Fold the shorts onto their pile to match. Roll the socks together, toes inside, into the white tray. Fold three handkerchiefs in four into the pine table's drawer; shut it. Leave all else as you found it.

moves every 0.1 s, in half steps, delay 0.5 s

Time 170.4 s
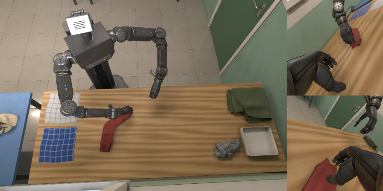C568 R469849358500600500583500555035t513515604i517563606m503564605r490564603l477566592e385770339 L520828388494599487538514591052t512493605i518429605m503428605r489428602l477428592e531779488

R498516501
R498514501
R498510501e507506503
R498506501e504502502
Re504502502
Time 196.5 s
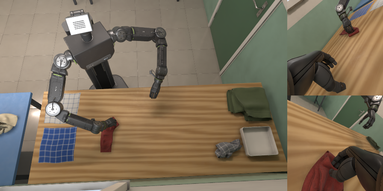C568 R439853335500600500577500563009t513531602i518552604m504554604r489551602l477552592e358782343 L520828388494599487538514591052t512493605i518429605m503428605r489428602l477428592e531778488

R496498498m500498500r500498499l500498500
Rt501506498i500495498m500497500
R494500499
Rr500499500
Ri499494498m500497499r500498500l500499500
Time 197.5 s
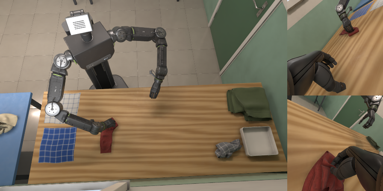C568 R438853334500600500577500563000t513536602i518549604m503549605r489546602l477548592e357782343 L520828388494599487538514591052t512493605i518429605m503428605r489428602l477428592e531778488

R503478505
R506476506
R507474507
R508474509
R509474511500504500500
R512474512
R513476513500506500500
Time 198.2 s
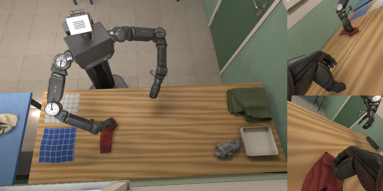C568 R438851334500600500577500563000t513536602i517549604m503549604r489545602l477547592e357781343 L520828388494599487538514591052t512493605i518429605m503428605r489428602l477428592e531778488

R516478514500506500500
R514480515500506500500
R512484512e509490495
R507490507
R502494503500502500500
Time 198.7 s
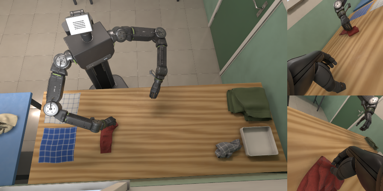C568 R440845336500600500578500562000t513536602i517549604m503549604r489545602l477547592e357779342 L520828388494599487538514591052t512493605i518429605m503428605r489428602l477428592e531778488

hold
hold
hold
R506498506498500504500
R513496513495502508500
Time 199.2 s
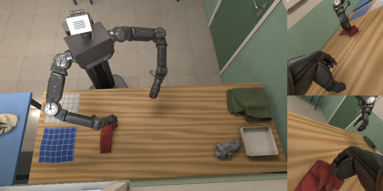C568 R443842338500600500580500560000t513536602i517549604m503549604r489545602l477547592e357777341 L520828388494599487538514591052t512493605i518429605m503428605r489428602l477428592e531778488

R522494520493502511500
R526492524491504512500
R532490525490504514500
R533492527488504515500
R534494528487504517500
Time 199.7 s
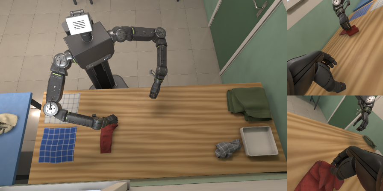C568 R444842338499600499581501559000t513536602i517549604m503549604r489545602l477547592e358777341 L520828388494599487538514591052t512493605i518429605m503428605r489428602l477428592e531778488

R534500528487502520500
R534504528483502522500
R534510528482502525500e574484499
R534512528482502525500e584484502
R533516527481502526500
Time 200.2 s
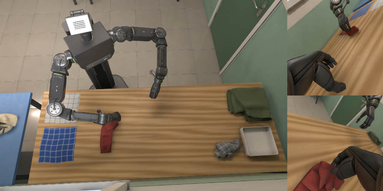C568 R449841343489599492581514556000t513536602i517549604m503549604r489545602l477547592e365775340 L520828388494599487538514591052t512493605i518429605m503428605r489428602l477428592e531778488

R530520526482502528500
R530524526481502526500
R528528523482500528500
R527530521482500525500
R522532517484500524500
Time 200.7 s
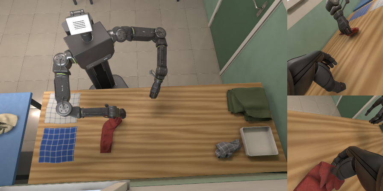C568 R456842348472594481578534552000t513536602i517549604m503549604r489545602l477547592e379772339 L520828388494599487538514591052t512493605i518429605m503428605r489428602l477428592e531778488

R517532516485500521500
R512530512485500518500
R510524508488500515500
R506514506494500509500
hold
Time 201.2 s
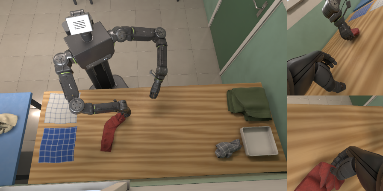C568 R462848353454583470570555546000t513536602i517549604m503549604r489545602l477547592e397772343 L520828388494599487538514591052t512493605i518429605m503428605r489428602l477428592e531778488

hold
R497500502
hold
hold
hold
